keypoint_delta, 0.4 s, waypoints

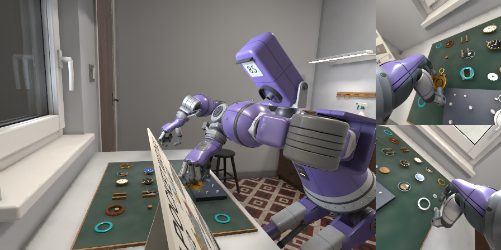R -72 253 965, -1 100 -1, -93 -1 -38, 15, tips 18 26 106, 17 68 108, 6 44 74, -10 40 66. L 30 271 604, -1 100 0, 74 1 67, 24, tips 16 -20 107, 17 -73 108, 6 -45 63, -10 -42 56. Base. Camera 1114, 0 15 99, 100 -3 0

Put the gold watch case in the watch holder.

R500500500504500502496500499t500500500i500500500m500500500r500500500 L545516554490500491513501511t501490498i501510497m500500500r500500500 B500500500
